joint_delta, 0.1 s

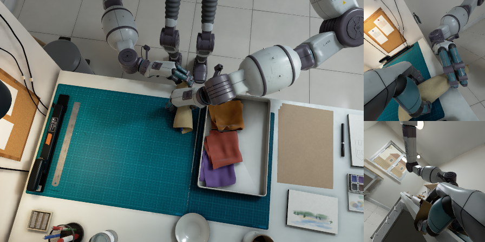R joints 15 23 -20 108 107 -50 -90, 468 37 -1, 21 77 -61, 15 59 80, 30, tips 21 33 153, 29 83 154, 6 84 155. L joints 77 45 -76 108 78 -53 -30, 584 45 27, 0 3 -100, -8 100 3, 40, tips 22 -28 153, 30 -88 154, 6 -89 154. Torso joints 467. Base. Camera 952 77 1038, -29 -3 -96, -14 99 1

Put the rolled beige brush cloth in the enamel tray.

R495494503500502504494498t500500500i500500500m500498499 L500500500500500500500499t500500501i500500500m500500500 B500500500
